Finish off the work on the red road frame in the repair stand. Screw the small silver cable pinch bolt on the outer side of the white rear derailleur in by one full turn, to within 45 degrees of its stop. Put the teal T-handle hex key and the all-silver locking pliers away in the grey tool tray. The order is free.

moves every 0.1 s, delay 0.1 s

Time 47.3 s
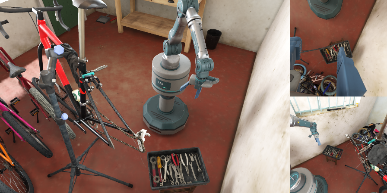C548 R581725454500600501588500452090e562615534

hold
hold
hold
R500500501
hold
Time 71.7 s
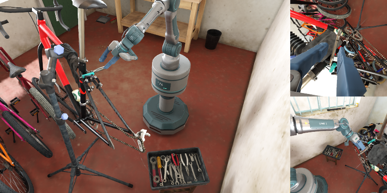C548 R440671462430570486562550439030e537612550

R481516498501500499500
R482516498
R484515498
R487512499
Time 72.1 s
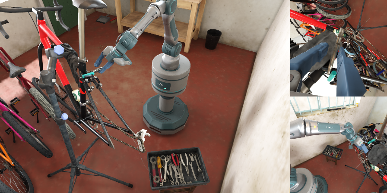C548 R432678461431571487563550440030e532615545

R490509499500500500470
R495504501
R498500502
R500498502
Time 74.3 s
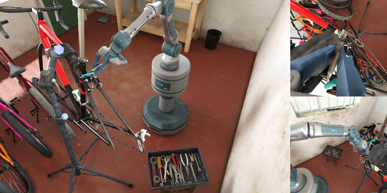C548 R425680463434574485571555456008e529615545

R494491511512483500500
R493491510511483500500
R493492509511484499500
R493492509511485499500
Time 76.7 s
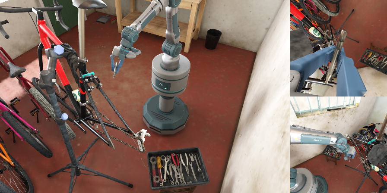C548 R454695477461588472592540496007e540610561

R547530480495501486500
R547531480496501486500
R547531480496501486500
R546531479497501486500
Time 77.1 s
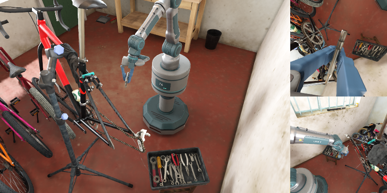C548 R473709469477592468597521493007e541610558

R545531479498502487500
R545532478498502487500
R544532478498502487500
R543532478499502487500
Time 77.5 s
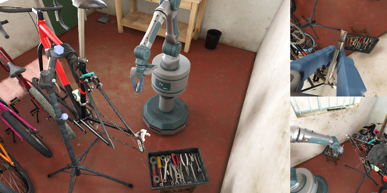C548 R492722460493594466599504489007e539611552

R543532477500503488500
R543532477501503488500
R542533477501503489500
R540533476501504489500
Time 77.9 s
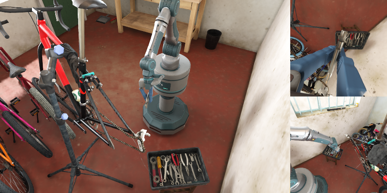C548 R509736451507594467598487484007e536615540

R540534476501504490500
R540534476501504490500
R540534475501504491500
R539534475501504492500
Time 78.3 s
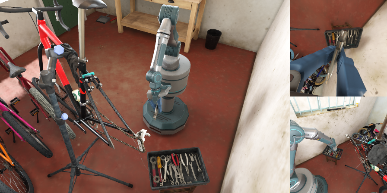C548 R525751441518594469594475478007e535622526

R538534475501505492500
R537534474501505493500
R536535474501505493500
R536535474501505493500
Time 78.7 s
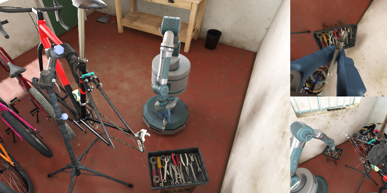C548 R541766431525592471590467471007e537632510

R535535473500506494500
R535535473500506495500
R535535473500506495500
R534535472499506495500
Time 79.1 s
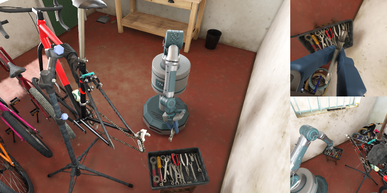C548 R555782420530591471584461463007e542645496

R533536472499507495500
R533536472498507495500
R532536471498507495500
R531536470497507495500
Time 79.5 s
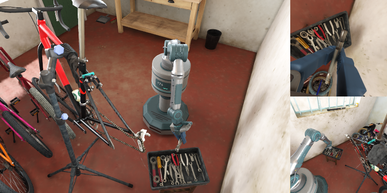C548 R569797408533589468577455455007e549660485

R532536470497507496500
R532536470497507496500
R531536470496507495500
R529536470495507495500
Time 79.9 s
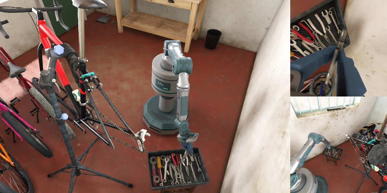C548 R582813396534586462570450449007e556678477

R528537471495507495500
R524538475496506496500
R518540481496505497500
R511540488496503498500
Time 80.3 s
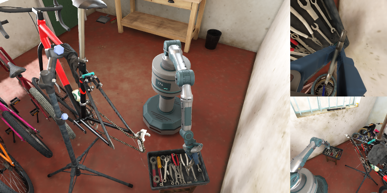C548 R593830385535582456562444445007e563700473

R506540494497502498500
R503538498
R502536500
R501530500
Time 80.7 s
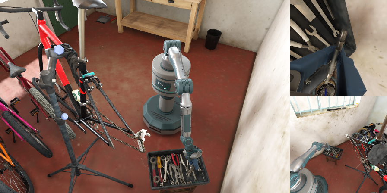C548 R595847382536581453559441445007e564720473

R500523501
R500511501
hold
hold
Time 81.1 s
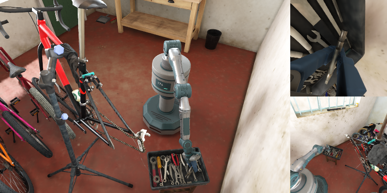C548 R595856382536580452559441445007e564732475

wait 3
R499498502
hold
R498497502
R499497502
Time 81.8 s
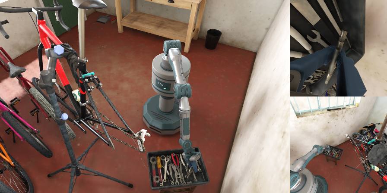C548 R595856382536580452559441445007e564732475

hold
hold
R500499502
R500501502
R499503502
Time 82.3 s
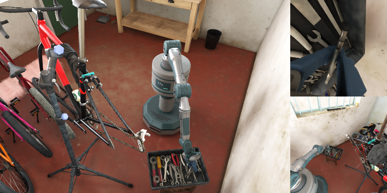C548 R595856382536580452559441445007e564732475

R499503502
R499504502
R500503501
R500503502
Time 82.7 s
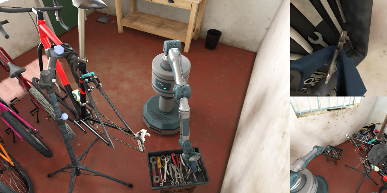C548 R595859382536580453559441445007e564735476

R500503502
R499504502
R499504502
R500497502
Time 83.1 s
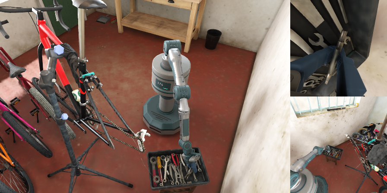C548 R595860382536580453559441445007e564738477

hold
hold
R499498502
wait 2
R500496502500500501511
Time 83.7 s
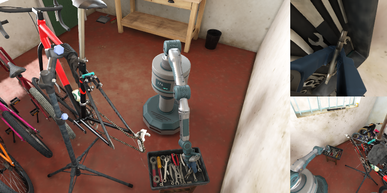C548 R595860382536580452559441445007e564738476

R500494502
R500494501500500500500
R499498503
R499499502
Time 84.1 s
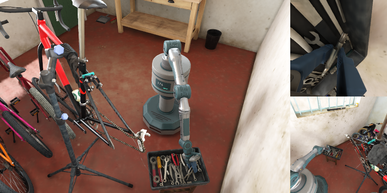C548 R595858382536581453559441445016e564736476

hold
hold
hold
hold
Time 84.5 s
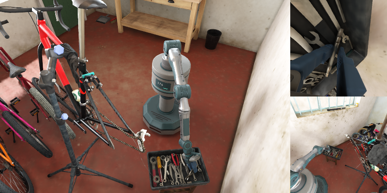C548 R595858382536581453559441445016e564736476

R496489506
R493477511
R491464512
R491457513500500500508
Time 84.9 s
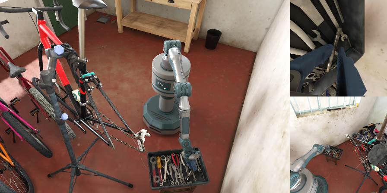C548 R593853384536580452559441445018e563729474

R491450513
R490445514501499499500
R485446519503497499500
R479449524505496499500
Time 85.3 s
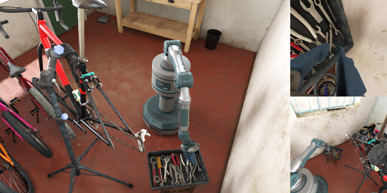C548 R589832389536580453559441445026e561705472

R475452526505496498500
R474452527505496498500
R473453527505496498500
R473453526505495498500
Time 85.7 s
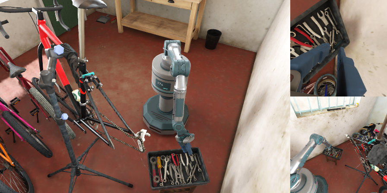C548 R578813399540582460561443445026e553682476

R473454526504495498500
R472454525504496498500
R471453525504496499500
R470453525503496500500
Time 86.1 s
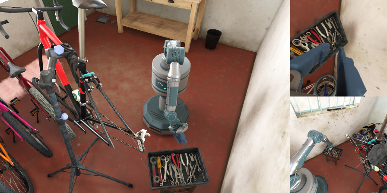C548 R567794409545583466562444445026e544664483

R470454524503496500500
R469455523503496501500
R468455523503496502500
R467454523502497503500
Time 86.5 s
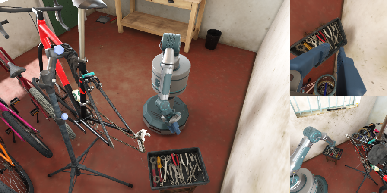C548 R554775419545584471566446447026e537648494

R466454522502497504500
R466455521502497504500
R465456521503497505500
R464456521503497507500
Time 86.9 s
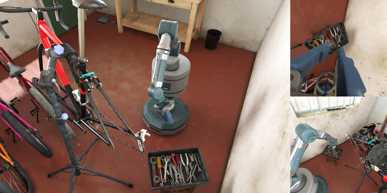C548 R541757427542587475570451449026e533635507

R463455520502497508500
R463456519502498509500
R461457518503498510500
R461457518503499511500
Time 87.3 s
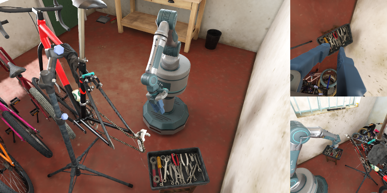C548 R526739435533592478577461450026e532626520

R460457518503500512500
R460457518504500513500
R458457517504501514500
R458458516504502514500
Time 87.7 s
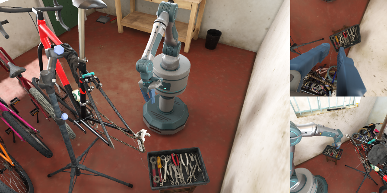C548 R509722442517597482583476449026e533620531

R457458516505502515500
R456458515505503516500
R455459514505505516500
R455459514505506517500
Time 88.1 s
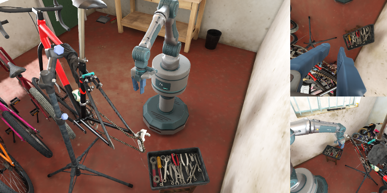C548 R491705448496599488584497446026e535617537

R454459513505507517500
R454459513505507518500
R453460513505508518500
R452460512505510518500
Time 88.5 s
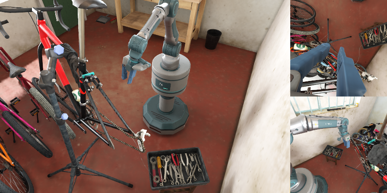C548 R473689453472596496577520439026e534616539

R452461509505510518500
R453462505505510517500
R456466496503508513500
R459471485502505508500
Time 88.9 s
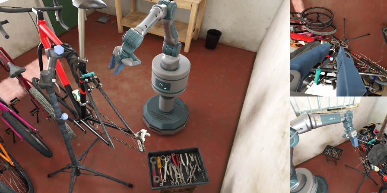C548 R453674456452587507561539431026e531618535

R463477477501502505500
R468480474
R475484479
R482488485
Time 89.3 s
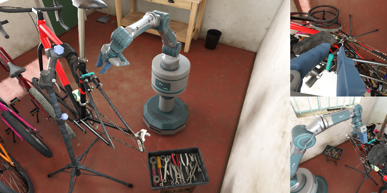C548 R439665446448585509557543430026e521629521

R491493493
hold
hold
hold
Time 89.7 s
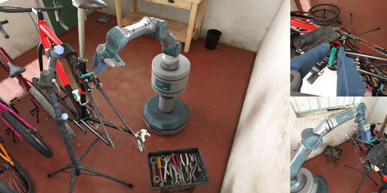C548 R435663443447584509557543430026e516636514

hold
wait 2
R501500500
hold
hold
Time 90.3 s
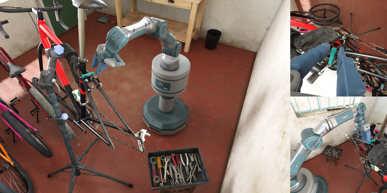C548 R435663442447584509557544430026e516636514

hold
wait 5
R497505504500499500500
R492512507500498500500
R489515508500498500500
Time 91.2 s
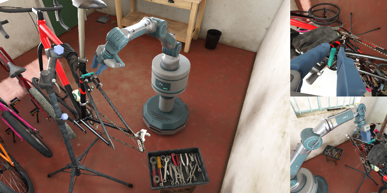C548 R434665443447584509558544431026e516636515

R490514506500498500500
R492512504
R494510503
R497505502
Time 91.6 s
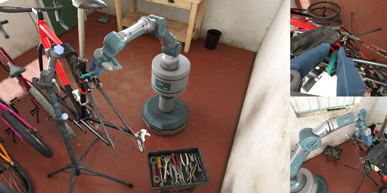C548 R430671445447584508559544432026e516634517

hold
hold
R501498501500500500493
hold
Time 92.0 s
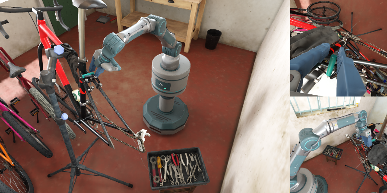C548 R429672445447584508559544432026e515634518

R500499501
hold
R501499502500501500496
R501499502498503501500
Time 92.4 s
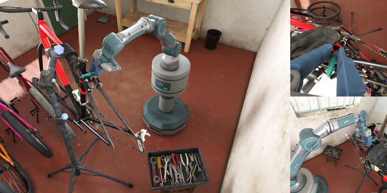C548 R429672445447584508559544432017e515634517

R500499501497504501500
R499499502498503500500
R499500502499501500492
R499500502500500500492
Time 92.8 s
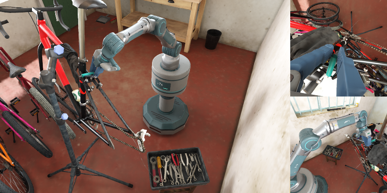C548 R429672445447584508556542428016e515634518

R499500502500500500492
hold
R499500502
hold
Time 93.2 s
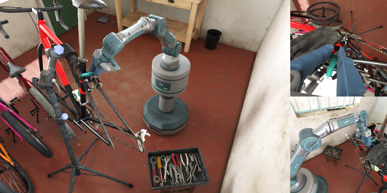C548 R428672445447584508556542428016e515634518

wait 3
R500499502
R501497503500502500500
R501495504499502500500
R502493503498502500500
R503492502
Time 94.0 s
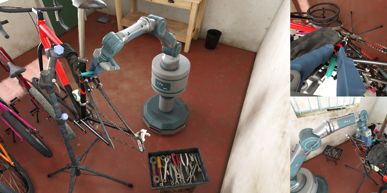C548 R428671446447584508554541427016e515634518

R502492501
R502493501
R501493501
R502492501
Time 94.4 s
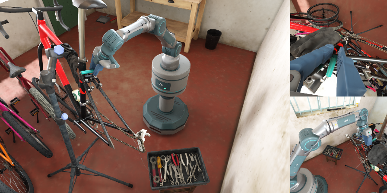C548 R429669446447584508554541426016e515634518

R502493500499500501500
R502494500499500502500
hold
hold
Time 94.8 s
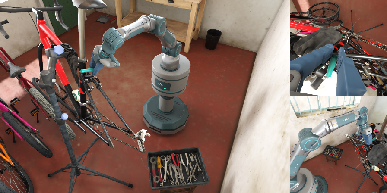C548 R429666446446584507553541426016e515633518

hold
R501495501499499502500
R502490500498498503500
R504485500496497505500
R505485501495496506500
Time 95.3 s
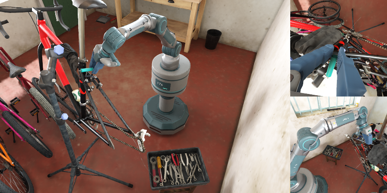C548 R429665446444583505553541426016e517632520

R506484503494495508500
R505484503494494509500
R506485505494492510500
R507487507494492510500
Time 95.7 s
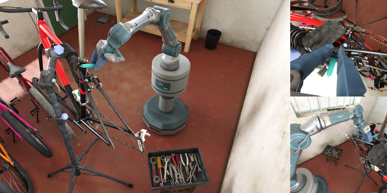C548 R431659446435576495554541427016e523624528

R510489511493493509500
R514493514493494508500
R520499520494496507500
R526504525496497505500
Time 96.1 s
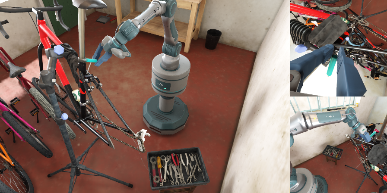C548 R434655450427566481556542428016e533615542

R532508530498498503500
R537511532499499500500
R543517526500498496500
R546524516501497491500
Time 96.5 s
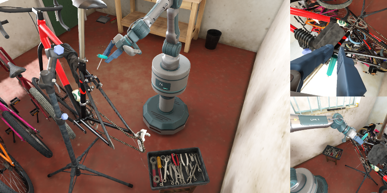C548 R447659462424560476556542428016e544610559

R547532502501495487500
R547536491501493484500
R547537486501492483500
R546537485501492483500
